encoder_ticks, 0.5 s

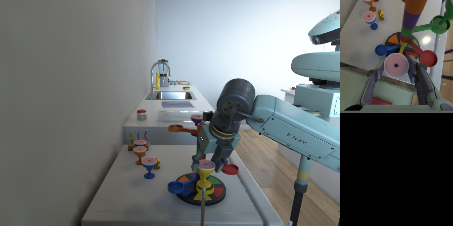R joints -88 94 64 102 55 97 52, 623 183 1000, 13 -48 -86, -96 -26 0, 55. Torso joints 603. Base. Camera 732 730 1292, -1 -97 -25, -100 1 0
1041,3113,2780,3203,2674,3150,2638,55,603,0,0,2048

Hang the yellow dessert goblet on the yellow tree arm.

1037,3101,2790,3213,2685,3143,2641,70,603,0,0,2048
